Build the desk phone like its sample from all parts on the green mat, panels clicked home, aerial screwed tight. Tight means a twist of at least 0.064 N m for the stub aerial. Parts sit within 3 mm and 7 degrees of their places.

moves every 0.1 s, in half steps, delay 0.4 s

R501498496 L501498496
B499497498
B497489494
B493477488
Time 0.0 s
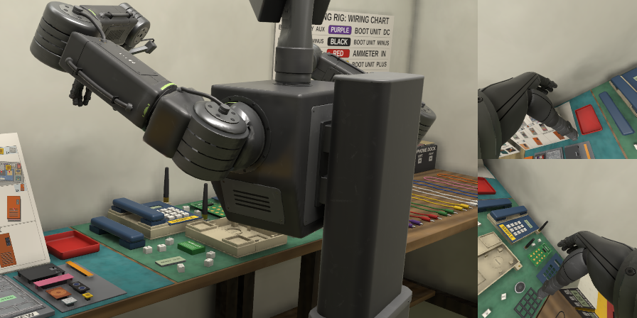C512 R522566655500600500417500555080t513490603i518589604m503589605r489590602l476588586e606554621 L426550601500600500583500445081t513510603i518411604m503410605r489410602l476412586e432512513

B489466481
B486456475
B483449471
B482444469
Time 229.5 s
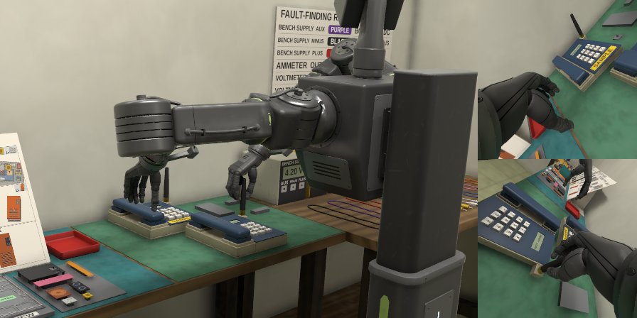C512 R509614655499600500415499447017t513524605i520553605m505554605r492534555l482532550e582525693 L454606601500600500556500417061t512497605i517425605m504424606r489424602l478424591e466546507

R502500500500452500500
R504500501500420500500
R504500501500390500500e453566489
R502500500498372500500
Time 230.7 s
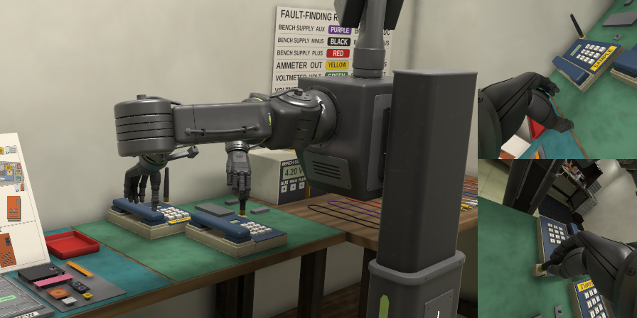C512 R509614656501600498517498401009t513529605i520550606m505550605r492534556l482532550e572550692 L454606601500600500556500417061t512497605i517425605m504424606r489424602l478424591e466547507

R506500501500628500500i500496499m500499498l501500498e588464531
R504500499500638502500t502508498i500496499r500500497l501500498
R504498499499624504500t503508498i499495499m500497499l501500498
R503496496497592504500t504509498m500496499r500500498l500500498e515414495
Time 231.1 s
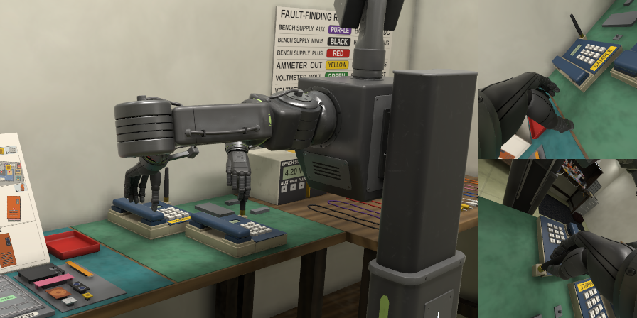C512 R509614656501600498506498400007t513529605i520551605m505546606r492534556l482532550e574549693 L454605601500600500556500417061t512497605i517425605m504424606r489424602l478424591e466547507

R503496496497562504500r500500498l500500498
R501498496498544502500t504510497i499495498r500500498l500500498
R500500498502540502500m500498499r500500498e447400456
R504500491498536500500
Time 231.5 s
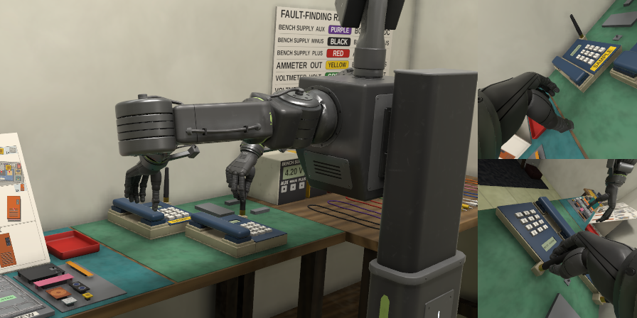C512 R510614656500600501438501421005t511531604i520550605m505547605r492534553l483533547e586540697 L454605601500600500556500417061t512497605i517425605m504424606r489424602l478424591e466546507

R506498491498536500500e515518509
R505500493498540500500t505511497i499496499r500501498l500501499e554588538
R504500499500570500500e570634548
R504500501502604500500
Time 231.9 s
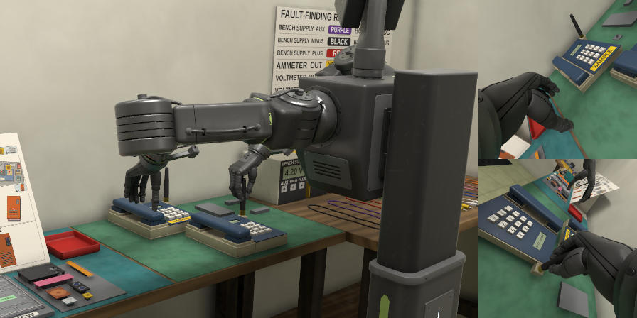C512 R510614656499600500416499446005t511530605i520549605m505546605r492534550l482533545e583526694 L454605601500600500556500417061t512497605i517425605m504424606r489424602l478424591e466546507

R500498500502630502500e500616510 Le498498502
R498498498503642505500e447570490
R496498497503644505500e398520469
R495500495501644504500e354442442
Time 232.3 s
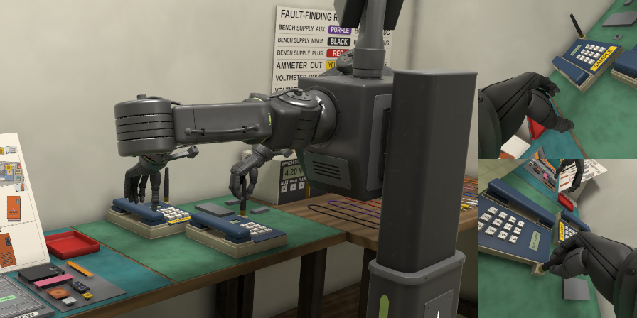C512 R510614655500600499406500467005t510530605i520548605m505547605r492534548l482534544e587532697 L454605601500600500556500417061t512497605i517425605m504424606r489424602l478424591e466547507

R495500495504642503500e328380405
R496498497504642501500e329356371
R496498499506644499500e351380358
R496496501506642499500e384418367
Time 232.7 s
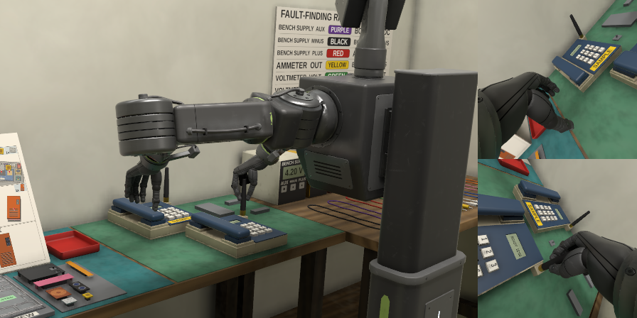C512 R511614655500600500409500541005t511531605i520549606m505547605r492535548l482534544e583546697 L454605601500600500556500417061t512497605i517425605m504424606r489424602l478424591e466546507

R496496501506626501500e418454393
R496498501504602501500e444476420
R498498502502566500500
hold
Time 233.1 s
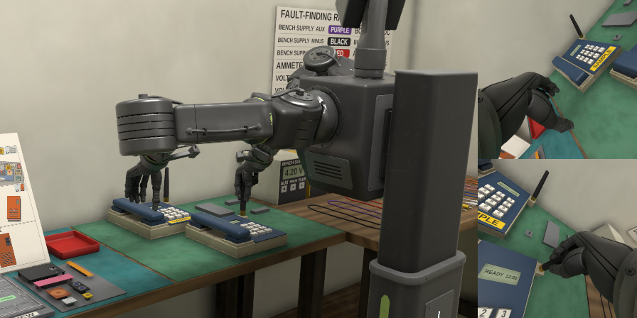C512 R510615655500600500466500594005t510530605i520549605m505547605r492535548l482534544e557527680 L454605601500600500556500417061t512497605i517425605m504424606r489424602l478424591e466546507

R500498500
R502498500500504500500
hold
R500498500t506510497i498494498r500501499l500501499
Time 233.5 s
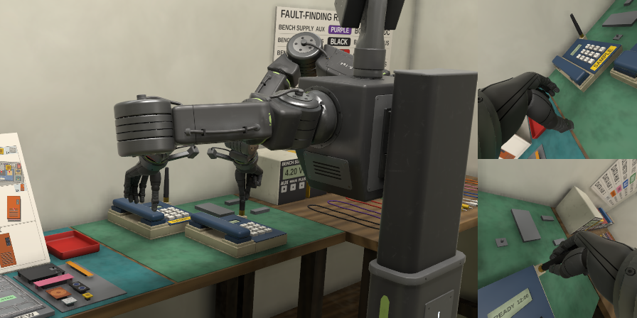C512 R510614655500600502527498596005t511530605i520549605m505547605r492535548l482534544e546521665 L454605601500600500556500417061t512497605i517425605m504424606r489424602l478424591e466546507

R500498500500488500500t503505498i499497499m500499499r500501500l500501500
R502498500500466500500t499500500i501500500m500501500r500499500l500500501e511502516
R502498500500432500500t500499500i500501500r500499500l500499501e528502538
R502498500500398500500t500499500i500502500m500502500
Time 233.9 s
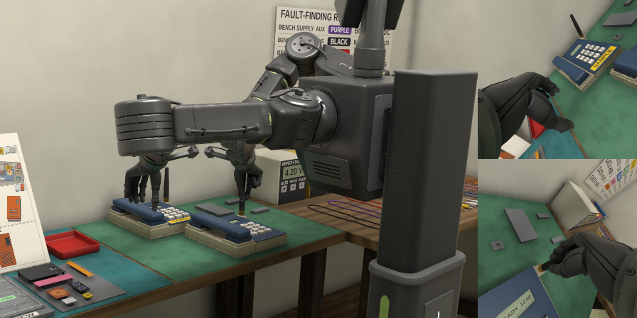C512 R510614655501600502533498594005t511530605i520550606m505547605r492535548l482534544e546521665 L454605601500600500556500417061t512497605i517425605m504424606r489424602l478424591e466546507

R504498501500374500500t500498500i500502500m500503500e553486553
R504498501500360500500t500498500i500503500m500503500e571488566
R506500499500356500500t500495499i500503500m500505500r500500502l500500501e597516593
R506500499500356500500t501497499i500501499r500501504l501499503e620540608
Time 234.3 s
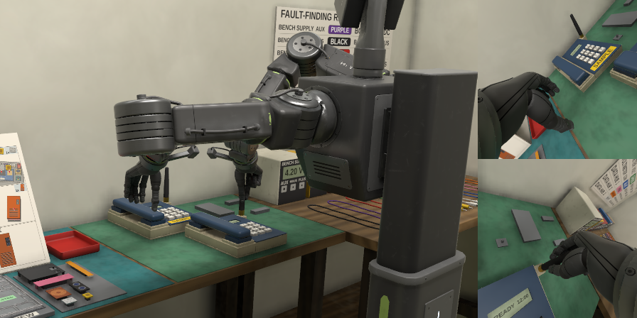C512 R510614655500600502518498598007t511529605i521551606m505547605r492534548l482534544e547521667 L454605601500600500556500417061t512497605i517425605m504424606r489424602l478424591e466546507

R506500499500356500500r500500504e640562611
R506498501500356500500t501500500e645568596
R506500503500354500500r500500502l500500501e629554571
R506500503498354502500t500501500l500500501e578504531
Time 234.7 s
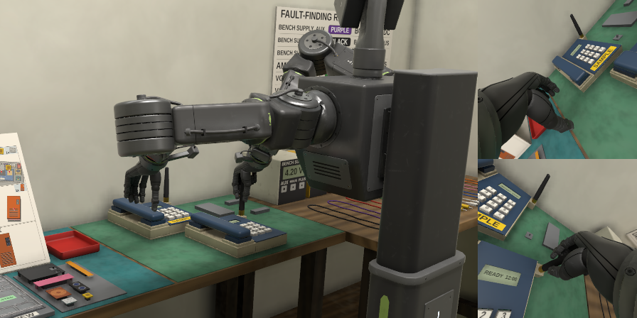C512 R509614655500600502446498584014t511526605i520554606m505551605r492534548l481534544e558519677 L454605601500600500556500417061t512497605i517425605m504424606r489424602l478424591e466546507

R502498502495374503500r500500502l500500501
R500494502495410505500m500499500l500500501e470420464
R500494500495442503500l500500502e448424452
R492496501501464504500r500500501e484488489
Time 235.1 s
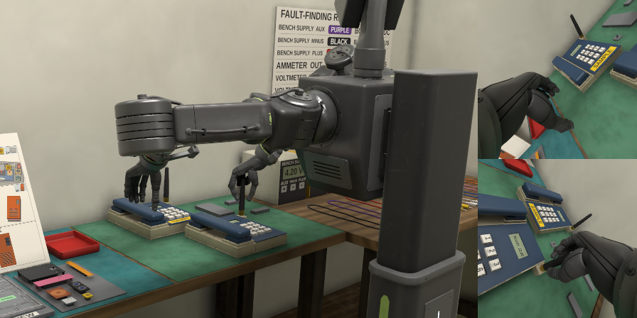C512 R510615655501600502401500517017t512524604i520554605m505554605r492534552l482533547e579529693 L454605601500600500556500417061t512497605i517425605m504424606r489424602l478424591e466546507

R493496505501470504500e535568533
R499498506500468502500e560606552
R509498506498466500500e559608545
R508498501498464500500e538588527
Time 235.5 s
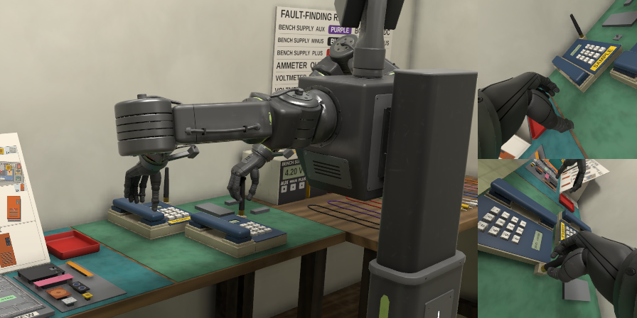C512 R511615655500600499409499458016t512525604i520554605m505554605r492534554l482533549e579519690 L454606601500600500556500417061t512497605i517425605m504424606r489424602l478424591e466546507

R504498499500466500500r500499501e523572517
R502500500500446500500
R502500500500412500500
R502500500498380500500
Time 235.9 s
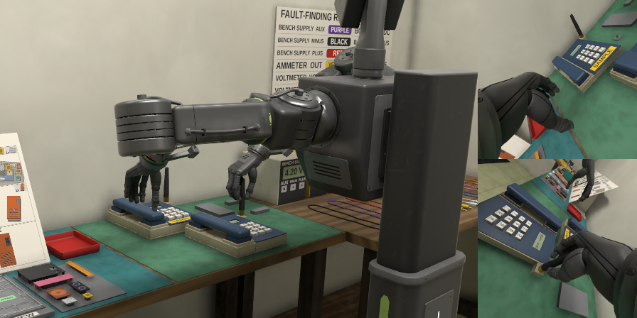C512 R509614656499600500418499443016t512525604i520554605m505554605r492534555l482533550e585531696 L454605601500600500556500417061t512497605i517425605m504424606r489424602l478424591e466546507

R502498498498362500500i500501500e417550474
R501498496498370500500t500504500i500497500m500495500
R499496496498390500500e407502462
R500498498500426500500t500504500m500495500
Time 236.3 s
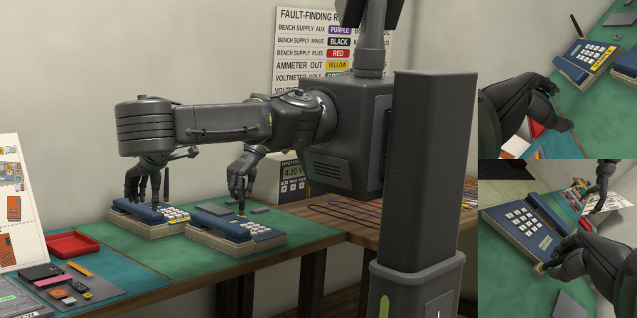C512 R510614656500600500438500421016t512525604i520554605m505554605r492533556l482533550e587543698 L454605601500600500556500417061t512497605i517425605m504424606r489424602l478424591e466547507

R502498500500460500500t500504500i500496500m500500499
R504500501502500500500t500499500m500501500
R504500501502538500500t500499500i500496501e524490513
R504500501502576500500i500496500
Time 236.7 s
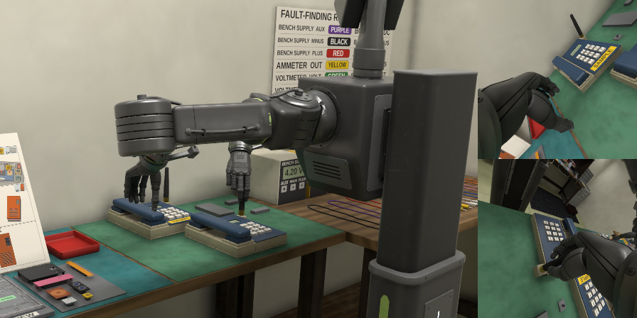C512 R510614656500600498506498400011t512527604i520552605m505551605r492533556l482533550e575551694 L454605601500600500556500417061t512497605i517425605m504424606r489424602l478424591e466546507

R504500501502608500500i499495500e575474532
R504498501500628502500t500504499i499498499m500498499r500500499
R504498501500638502500t501509497i499497498m500496498r500500498l500500498e570426519
R502498500497622504500t501509497i499497498m500495498r500500497l501500498
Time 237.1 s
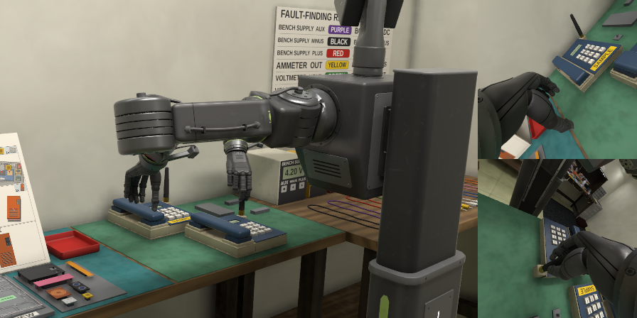C512 R509614656501600498516498401009t513527605i521548605m505551605r492533556l482533550e572550692 L454605601500600500556500417061t512497605i517425605m504424606r489424602l478424591e466546507

R500496498497590504500t501507498
R500496498497560504500t500505499i498496499r500500497l501501498
R500496500500544502500
R500498502502538502500t500506498i499496499r500500498l500500498e453406459
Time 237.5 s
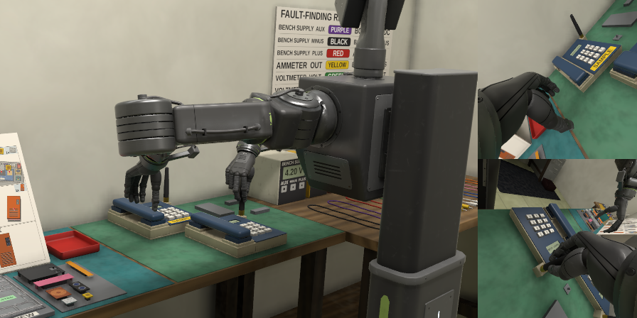C512 R510615656500600500452500412006t513530604i520546605m505551605r492533555l482533549e584543697 L454605601500600500556500417061t512497605i517425605m504424606r489424602l478424591e466546507

R505498497500534500500r500500498l500500498
R505498497498534500500
R505498497498538500500e550578536
R506500499500566500500t502507498i499498499r499501499l500501499
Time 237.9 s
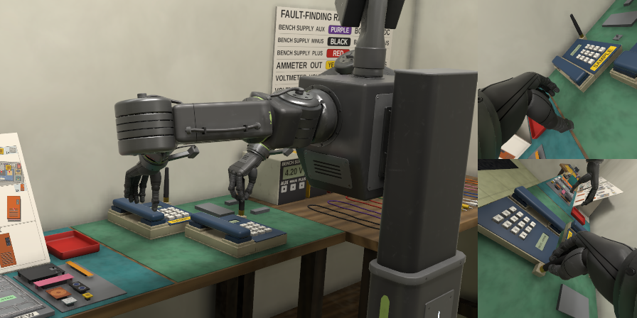C512 R510615655499600499419499441005t513530604i520546605m505550605r492533552l483533547e584529695 L454605601500600500556500417061t512497605i517425605m504424606r489424602l478424591e466546507

R506498501502600500500t503508498m500495498
R504498503504628503500r500501499l500501499
R502496502503642505500t502504499r500501499e460584495
R500498502503644505500t500503499r500501499e409534477
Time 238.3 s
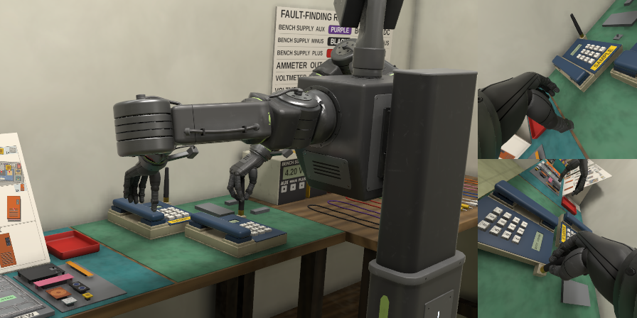C512 R510615655499600499409499458005t511530604i520544605m505550605r492533550l482533545e583526694 L453606601500600500556500417061t512497605i517425605m504424606r489424602l478424591e466546507

R500498498501644504500e362456446
R500500498502642502500m499491496r500501499e330384407
R504498501504642501500m499492497e330352375
R506498503506644499500e349374358
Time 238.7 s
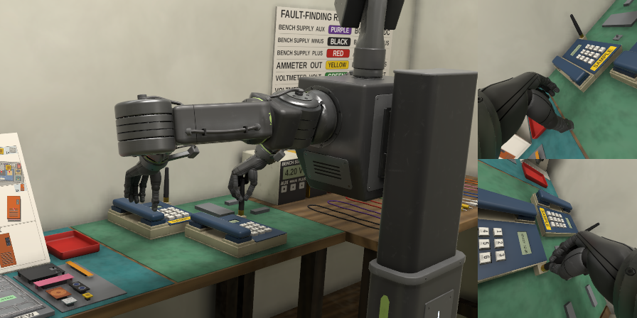C512 R510615655500600500402500519004t513533603i520545605m506553606r492535549l482535544e587545698 L454605601500600500556500417061t512497605i517425605m504424606r489424602l478424591e466546507

R506496503506642499500i500499500e384414367
R508496501504628499500m500491497e417450391
R506496501502606498500e444472418
R506498499500570498500
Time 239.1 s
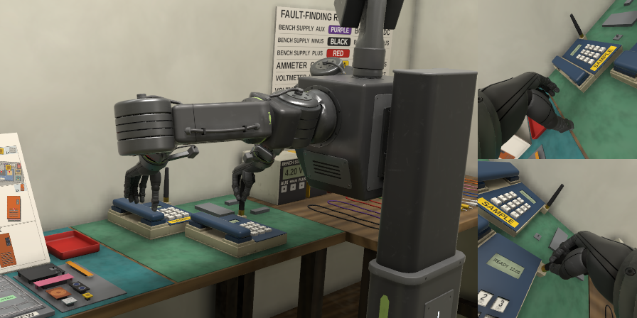C512 R509615655499600500446500584003t513532603i519544605m505553606r492536548l482535544e563533686 L454606601500600500556500417061t512497605i517425605m504424606r489424602l478424591e466546507

R503498496500536500500
R503498496
hold
Rt499505499m499493497
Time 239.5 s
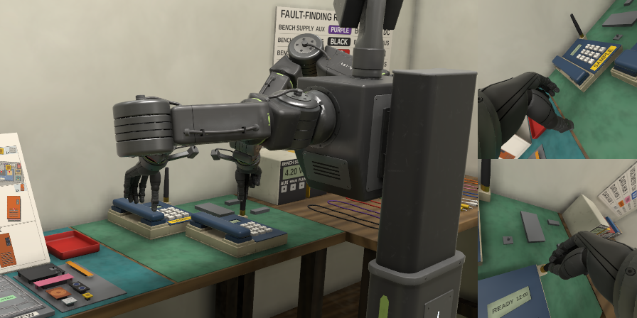C512 R509615655500600502517498598004t513531604i520544605m505551606r492536548l482535544e547521667 L454605601500600500556500417061t512497605i517425605m504424606r489424602l478424591e466546507

hold
R503498496500488500500t499503499i500500499m500496498
R505498497500468500500t500500499i500499500m501499500e510500514
R505498497500438500500t500498500i500501500m501500500e522504533
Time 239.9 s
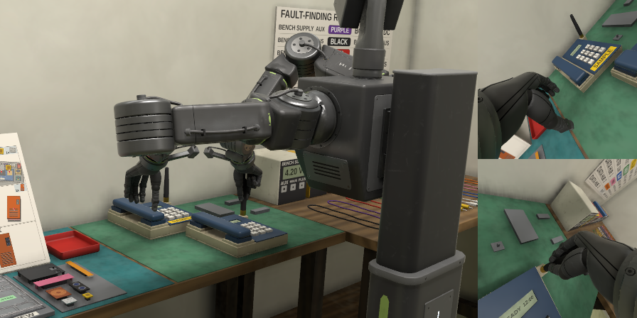C512 R509615655501600503533497594004t513531604i520544605m505552606r492536548l482535544e546521665 L454605601500600500556500417061t512497605i517425605m504424606r489424602l478424591e466547507

R505498497500404500500t500498500i500501500m500501500
R505498497500380500500t500497500i500502499m500502499e548488550
R505498495500366500500t500497500i500502500m500502499e564490563
R505498493498362500500t500497500i500503500m500502500e589514590
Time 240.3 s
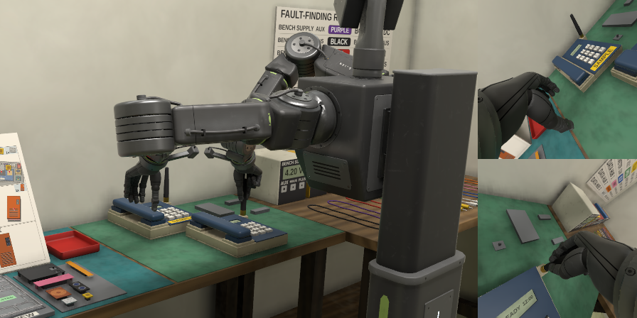C512 R509615655501600503528497596004t513532604i520545605m505553606r492536548l482535544e546521665 L454605601500600500556500417061t512497605i517425605m504424606r489424602l478424591e466547507

R507498495498360500500i500506501m499500500r500500501l500500502e614536607
R509498498498360502500t500498501m500499500r500498505l500500503e638560613
R508498499500360502500l500499502e648570603
R508498501499360504500r500499503l500499502e638556579
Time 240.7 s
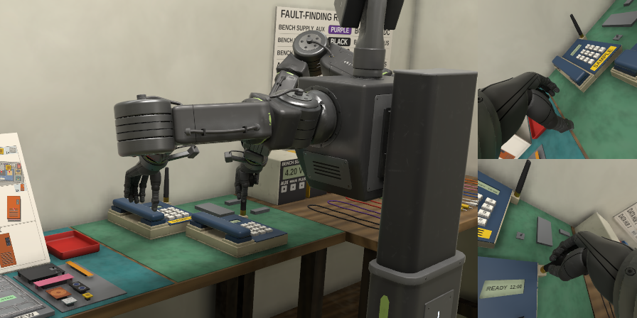C512 R509614655499600503469497595010t513528604i520547605m505555606r492536548l482535544e553519673 L454605601500600500556500417061t512497605i517425605m504424606r489424602l478424591e466546507

R509500504500360502500t500499500i500501500r500500502l501498503e603528546
R508500503498364502500r500500502e545474508
R504498501495378503500e469408460
R497492504497416508500m500499499r500500502l500500501
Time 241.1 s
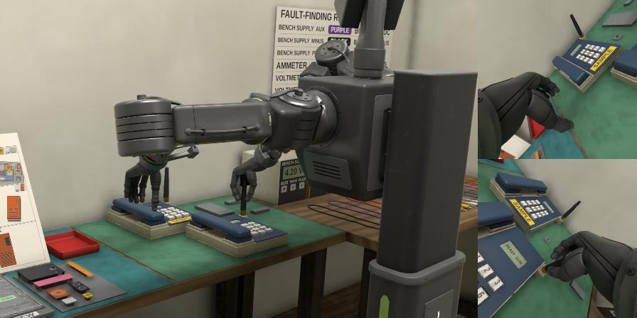C512 R510614654499600500410499544015t513526604i520553606m505555606r492534552l482534546e572526690 L454605601500600500556500417061t512497605i517425605m504424606r489424602l478424591e466546507

R492488509m500498499
hold
hold
hold
